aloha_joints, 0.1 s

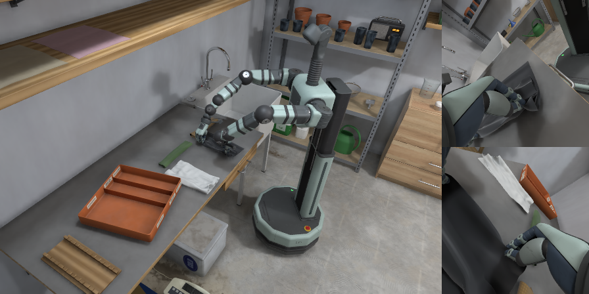R joints 93 12 50 55 18 -17 -74, 649 -57 881, 0 0 -100, 68 74 0, 0, tips 14 32 104, 18 43 106, 4 41 105, -11 38 103. L joints 103 6 20 67 -20 -52 -100, 509 57 882, -2 0 -100, 44 90 -1, 0, tips 8 -36 104, 17 -38 104, 1 -44 106, -10 -38 101. Torso joints 782. Base. Camera 740 1450 2039, -11 -78 -62, -99 11 3
[1.791, 0.104, 0.350, 1.165, -0.353, -0.909, -1.741, 0.00, 0.008, -0.036, 0.104, 0.017, -0.038, 0.104, 0.001, -0.044, 0.106, -0.010, -0.038, 0.101, 1.615, 0.208, 0.880, 0.968, 0.318, -0.292, -1.294, 0.00, 0.014, 0.032, 0.104, 0.018, 0.043, 0.106, 0.004, 0.041, 0.105, -0.011, 0.038, 0.103, 0.782, 0.000, 0.000, 0.000]

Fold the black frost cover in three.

[1.801, 0.105, 0.351, 1.176, -0.353, -0.907, -1.738, 0.00, 0.018, -0.070, 0.082, 0.015, -0.020, 0.093, 0.004, -0.033, 0.099, -0.009, -0.035, 0.100, 1.622, 0.213, 0.880, 0.975, 0.321, -0.292, -1.293, 0.01, 0.018, 0.067, 0.083, 0.015, 0.018, 0.092, 0.005, 0.031, 0.099, -0.011, 0.038, 0.103, 0.782, 0.000, 0.000, 0.000]
